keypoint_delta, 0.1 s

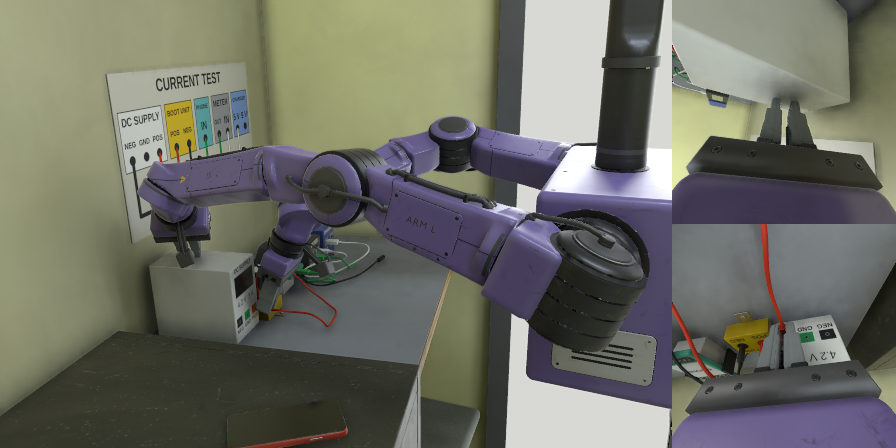R -154 462 1025, -37 92 12, -31 0 -95, 8. L -289 349 1038, -8 72 69, -100 -2 -10, 13. Base. Camera 512, -1 29 96, 100 5 0

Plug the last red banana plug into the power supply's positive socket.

R488503505491499492496498508 L497523503501506495510505495 B500500500
